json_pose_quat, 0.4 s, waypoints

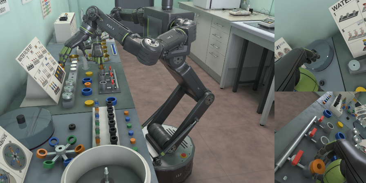R 350 -252 848, -3 3 -100, 27 96 2, 26, tips 14 24 124, 26 66 125, 1 65 124, -10 43 55, -22 42 50. L 578 119 1046, 0 0 -100, -100 0 0, 96, tips 15 12 123, 21 -106 124, 4 -106 125, -13 -107 122, -28 -104 102. Base. Camera 749 1128 1409, -38 -79 -47, -90 43 1
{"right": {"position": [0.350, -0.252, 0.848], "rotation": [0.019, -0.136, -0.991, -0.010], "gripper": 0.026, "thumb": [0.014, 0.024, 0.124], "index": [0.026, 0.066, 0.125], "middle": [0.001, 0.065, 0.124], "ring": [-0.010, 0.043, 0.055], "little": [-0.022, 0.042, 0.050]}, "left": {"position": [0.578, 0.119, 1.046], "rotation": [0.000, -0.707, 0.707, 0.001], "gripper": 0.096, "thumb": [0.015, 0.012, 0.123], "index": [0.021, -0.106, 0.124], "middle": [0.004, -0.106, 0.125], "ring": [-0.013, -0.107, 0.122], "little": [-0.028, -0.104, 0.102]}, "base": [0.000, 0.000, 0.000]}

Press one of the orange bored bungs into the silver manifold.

{"right": {"position": [0.350, -0.252, 0.845], "gripper": 0.013, "thumb": [0.015, 0.030, 0.122], "index": [0.025, 0.063, 0.124], "middle": [0.002, 0.062, 0.123], "little": [-0.022, 0.042, 0.051]}, "left": {"position": [0.578, 0.119, 1.045], "rotation": [0.000, -0.707, 0.707, 0.002]}}
